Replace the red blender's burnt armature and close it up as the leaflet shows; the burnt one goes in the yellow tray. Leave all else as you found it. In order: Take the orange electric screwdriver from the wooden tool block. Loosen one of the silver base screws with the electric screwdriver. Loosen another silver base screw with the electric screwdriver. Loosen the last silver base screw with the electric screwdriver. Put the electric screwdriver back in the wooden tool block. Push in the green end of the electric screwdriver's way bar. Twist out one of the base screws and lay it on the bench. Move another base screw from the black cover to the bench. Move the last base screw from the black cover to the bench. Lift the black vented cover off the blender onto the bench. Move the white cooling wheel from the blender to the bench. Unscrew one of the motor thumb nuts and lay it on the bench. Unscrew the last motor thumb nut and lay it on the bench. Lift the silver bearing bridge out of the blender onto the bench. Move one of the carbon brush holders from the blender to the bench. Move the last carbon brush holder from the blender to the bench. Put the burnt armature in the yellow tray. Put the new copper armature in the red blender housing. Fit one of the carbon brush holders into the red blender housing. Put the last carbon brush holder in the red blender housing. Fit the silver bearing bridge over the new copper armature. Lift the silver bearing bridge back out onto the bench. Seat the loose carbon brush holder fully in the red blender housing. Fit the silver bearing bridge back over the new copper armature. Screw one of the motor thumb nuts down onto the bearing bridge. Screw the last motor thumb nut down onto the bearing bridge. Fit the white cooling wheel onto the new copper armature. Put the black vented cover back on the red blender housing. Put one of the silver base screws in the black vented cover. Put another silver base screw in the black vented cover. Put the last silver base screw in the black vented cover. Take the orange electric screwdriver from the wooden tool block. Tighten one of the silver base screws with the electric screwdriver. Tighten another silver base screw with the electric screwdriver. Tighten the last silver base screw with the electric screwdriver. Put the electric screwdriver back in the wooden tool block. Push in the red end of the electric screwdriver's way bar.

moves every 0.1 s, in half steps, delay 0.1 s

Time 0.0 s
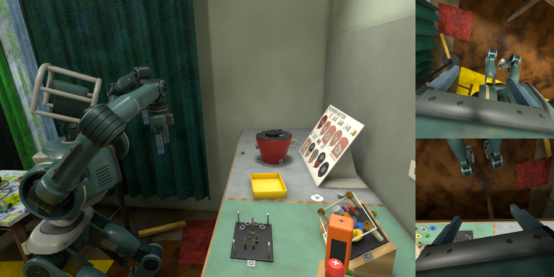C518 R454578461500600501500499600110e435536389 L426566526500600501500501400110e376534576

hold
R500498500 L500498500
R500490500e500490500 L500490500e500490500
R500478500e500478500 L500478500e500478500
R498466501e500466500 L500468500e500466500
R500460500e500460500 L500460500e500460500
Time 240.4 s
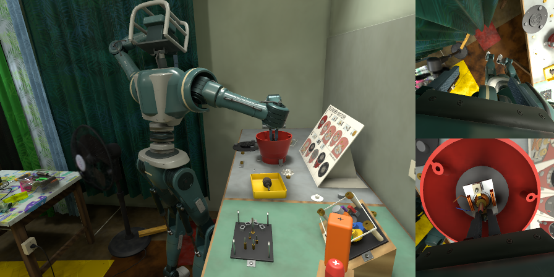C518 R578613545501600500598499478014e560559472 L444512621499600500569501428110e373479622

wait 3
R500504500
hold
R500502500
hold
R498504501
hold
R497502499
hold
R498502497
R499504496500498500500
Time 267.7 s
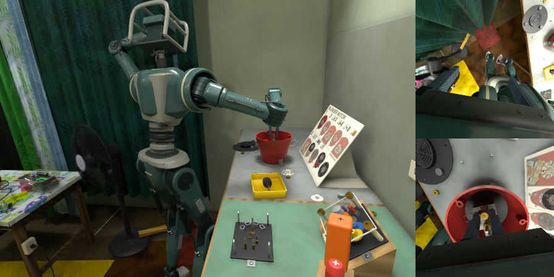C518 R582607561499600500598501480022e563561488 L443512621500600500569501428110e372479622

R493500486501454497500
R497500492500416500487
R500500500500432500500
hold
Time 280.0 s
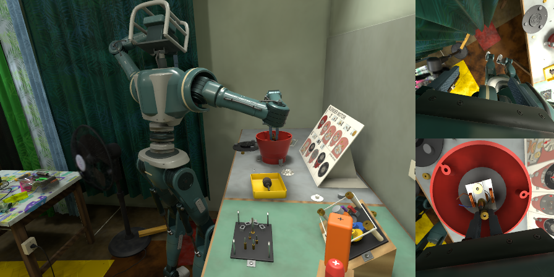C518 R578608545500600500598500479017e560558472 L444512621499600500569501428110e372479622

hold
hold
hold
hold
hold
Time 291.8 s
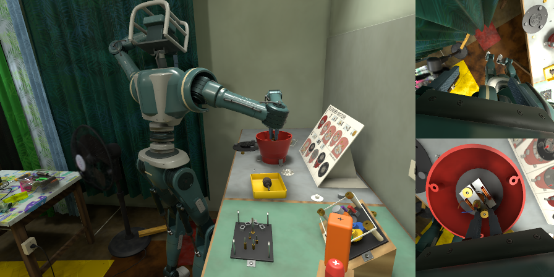C518 R578607545499600500583501444017e560559472 L444512621499600500569501428110e372479622

R502500499500502500507
R500500500500500500500
hold
hold
hold
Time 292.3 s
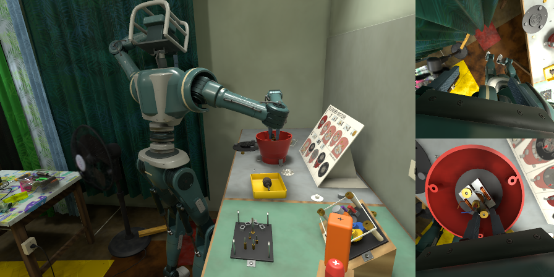C518 R578607545499600500583501444024e560559472 L444512621499600500569501428110e372479622

R499484498
R500468493
R507460471500502500500
R514464445500506500514
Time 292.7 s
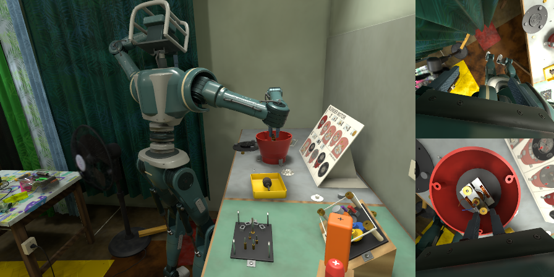C518 R578603544499600500583501444024e560558472 L444512621499600500569501428110e372479622

R520480417500508500500
R523502404500506500526
R521528405500506500500
R519550413500508500522
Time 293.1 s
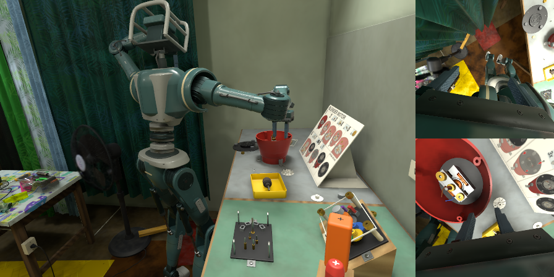C518 R582600526500600500580500440049e556548458 L444512621499600500569501428110e372479622

R515574432500508500500
R512590449500508500500
R508598468500506500500
R506598479499506498500
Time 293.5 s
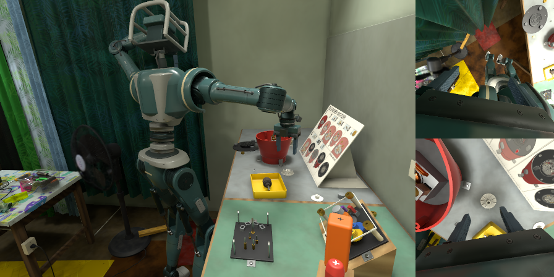C518 R585619512500600500576501435066e551540450 L444512621499600500569501428110e372479622

R502588492499506498500
R499568496500506500500
R500538500
R500512500
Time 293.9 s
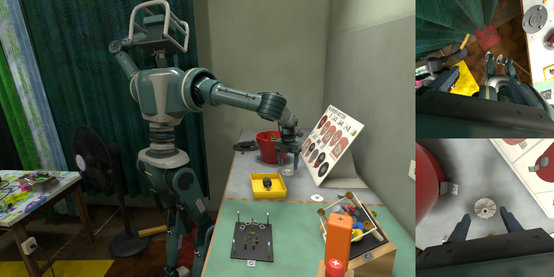C518 R585633511500600500574500432066e551546452 L444512621499600500569501428110e372479622

hold
hold
hold
R500514500
R500528500
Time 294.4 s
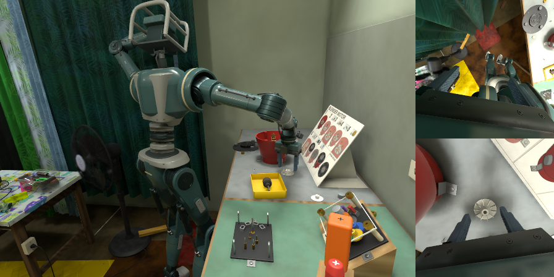C518 R585634511500600500574500432066e551547452 L444512621499600500569501428110e372479622

R500532500
R502522499
hold
R500504500
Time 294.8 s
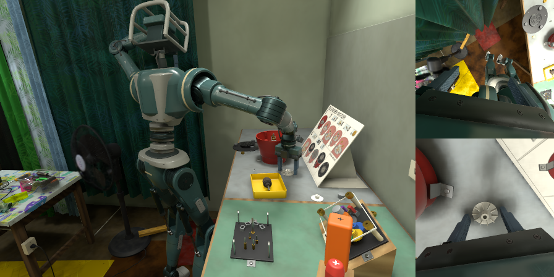C518 R586639511500600500574500432066e551550453 L444512621499600500569501428110e372479622

R500500500500500500485
hold
hold
R500500500
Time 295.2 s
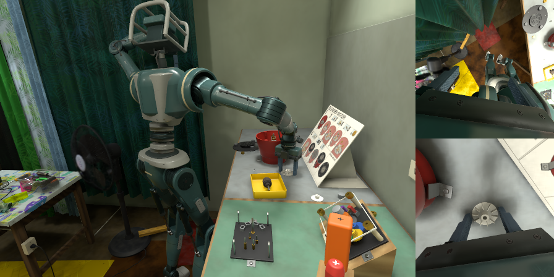C518 R586639511500600500574500432057e551550453 L444512621499600500569501428110e372479622

hold
hold
R500476500500494500500
R498450501500484500500
R499426503499474498500
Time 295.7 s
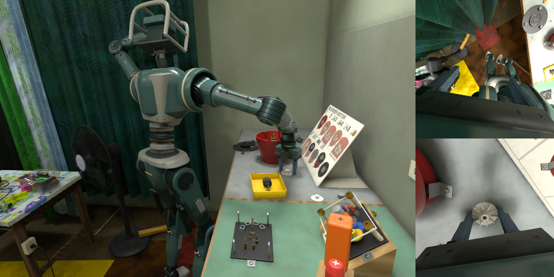C518 R586638511500600500575500434055e551549453 L444512621499600500569501428110e372479622

R499418506500468500500
R499412510500464500500
R498414516500464500500
R497416524500464500500
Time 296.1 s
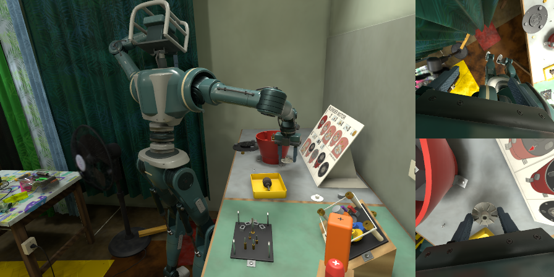C518 R585621512501600500587500451055e551541450 L444512621499600500569501428110e372479622

R495420529500464500500
R493426540500462500500
R492434553498462501500
R489448567498464501500
